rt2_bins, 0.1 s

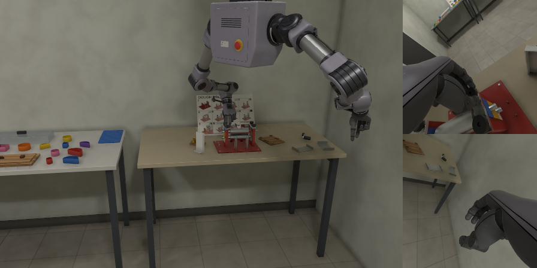R 321 -386 312, 0 0 -100, 94 34 0, 36, tips 15 21 125, 23 72 126, 5 72 125, -11 40 66, -27 38 59. L 272 412 161, 1 -1 -100, 46 89 0, 16, tips 19 -32 123, 22 -63 125, 5 -63 125, -12 -41 58, -27 -38 54. Base. Camera -1059 -1083 822, 57 75 -34, 80 -60 0

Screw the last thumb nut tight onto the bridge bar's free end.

0 128 128 128 128 128 128 160 128 128 128 128 128 128 128 128 128 128 128 128 128 128 128 129 128 128 128 127 112 253 128 128 128 128 128 128 128 128 128 128 128 128 128 128 127 128 128 128
